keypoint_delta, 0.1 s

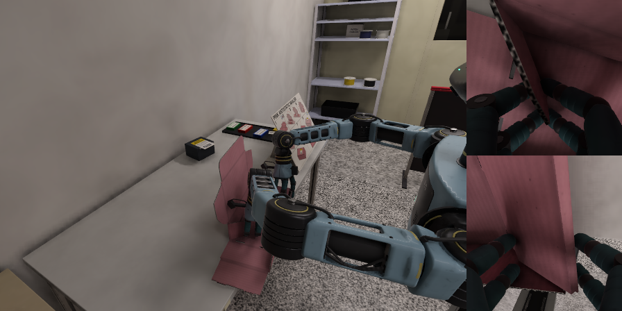R 165 623 799, 1 96 -29, 51 24 82, 57, tips 18 -37 131, 19 37 131, -19 36 132, -19 -36 131. L 31 662 662, -12 99 3, 9 -2 100, 0, tips 20 2 128, 19 -11 129, -19 -4 130, -19 5 130. Base. Camera 1501, -2 48 88, 100 5 0

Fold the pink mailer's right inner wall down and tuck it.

R494507522518476467509492455t500502500i500499501m500501500r500499500 L500515499502501497502500497t499485491i500525486m500529480r500469479 B500500500
